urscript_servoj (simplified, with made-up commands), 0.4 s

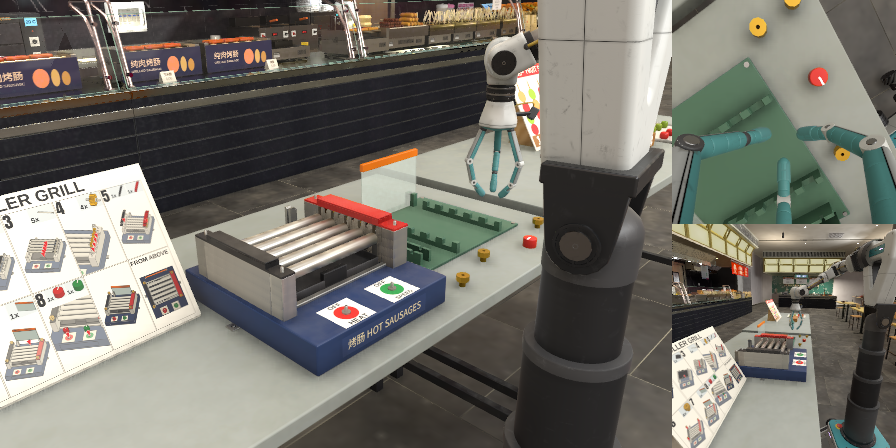R joints 67 94 -98 113 77 -61 -86, 349 -568 901, 0 0 -100, -33 95 0, 33, tips 0 -23 200, 20 11 199, -20 11 200. Torso joints 490. Base. Camera -140 641 1326, 57 -73 -37, -80 -61 -2
servoj([1.1653, 1.6357, -1.7088, 1.9757, 1.3523, -1.0626, -1.5058])
rq_move(207)
set_thumb([0.000, -0.023, 0.200])
set_index([0.020, 0.011, 0.199])
set_middle([-0.020, 0.011, 0.200])
set_torso([0.490])
set_base([0.000, 0.000, 0.0000])

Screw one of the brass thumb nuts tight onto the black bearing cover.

servoj([1.0892, 1.6600, -1.7761, 1.6772, 1.5347, -0.8823, -2.0343])
rq_move(206)
set_thumb([0.000, -0.024, 0.200])
set_index([0.021, 0.011, 0.199])
set_middle([-0.020, 0.011, 0.199])
set_torso([0.488])
